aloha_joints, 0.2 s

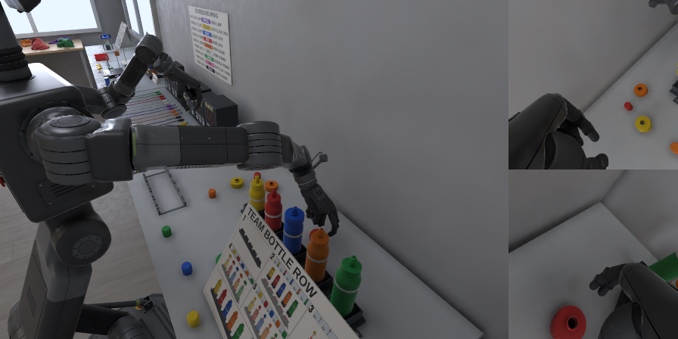R joints 82 29 -124 54 -105 77 -49, 549 -398 75, 0 0 -100, -10 -100 0, 80, tips 15 -1 124, 24 94 126, 6 94 126, -10 40 66, -21 39 59. L joints 57 31 -36 118 51 -102 31, 452 117 351, 0 0 -100, -91 42 0, 8, tips 15 -30 125, 15 -63 126, 6 -43 75, -10 -40 66, -22 -39 59. Torso joints 391. Base. Camera -64 -742 732, 57 60 -56, 72 -69 -1
[0.991, 0.536, -0.632, 2.065, 0.896, -1.784, 0.549, 0.08, 0.015, -0.030, 0.125, 0.015, -0.063, 0.126, 0.006, -0.043, 0.075, -0.010, -0.040, 0.066, -0.022, -0.039, 0.059, 1.430, 0.503, -2.172, 0.940, -1.826, 1.336, -0.851, 0.83, 0.015, -0.001, 0.124, 0.024, 0.094, 0.126, 0.006, 0.094, 0.126, -0.010, 0.040, 0.066, -0.021, 0.039, 0.059, 0.391, 0.000, 0.000, 0.000]

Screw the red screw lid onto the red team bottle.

[0.991, 0.536, -0.632, 2.065, 0.896, -1.784, 0.549, 0.08, 0.015, -0.030, 0.125, 0.016, -0.063, 0.126, 0.006, -0.043, 0.074, -0.010, -0.040, 0.066, -0.021, -0.039, 0.060, 1.431, 0.503, -2.172, 0.939, -1.826, 1.336, -0.848, 0.83, 0.015, -0.001, 0.124, 0.024, 0.094, 0.126, 0.006, 0.095, 0.126, -0.010, 0.040, 0.066, -0.021, 0.039, 0.060, 0.391, 0.000, 0.000, 0.000]
